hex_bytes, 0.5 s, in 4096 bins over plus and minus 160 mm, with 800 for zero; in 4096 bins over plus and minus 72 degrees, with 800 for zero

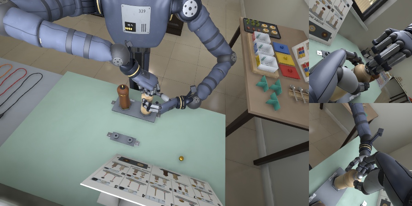R 14 524 409, -1 100 0, 100 1 -4, 24, tips 15 28 124, 24 66 125, 7 66 125, -10 40 66, -21 39 60. L 19 561 406, -87 0 49, 49 0 87, 47, tips 15 -15 124, 24 -76 125, 6 -77 125, -10 -43 56, -22 -42 51. Base. Camera 711, 7 83 55, 100 -9 0

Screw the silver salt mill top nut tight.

8008088048007F62F3C06800800800800800800800800800800800800800800800800800800800800800ABB800800800800800800800800800800800800800800800800800800
